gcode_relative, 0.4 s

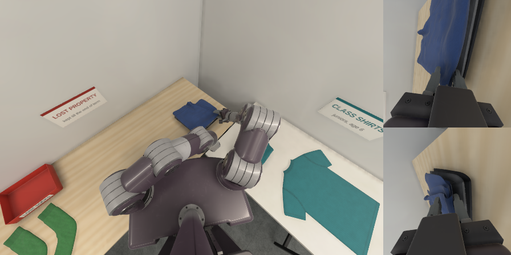R 540 -309 827, 67 43 -60, -50 -33 -80, 32. L 422 -142 823, 79 21 -58, -51 -32 -80, 33. Base. Camera 7 -15 1659, 47 -9 -88, -18 -98 0

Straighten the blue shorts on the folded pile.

T1 G91 G1 X-14.9 Y-10.7 Z1.7 A-0.8 B0.6 C0.0 S32.4
T2 G91 G1 X-14.8 Y-10.1 Z1.5 A-0.6 B1.1 C-0.2 S32.6
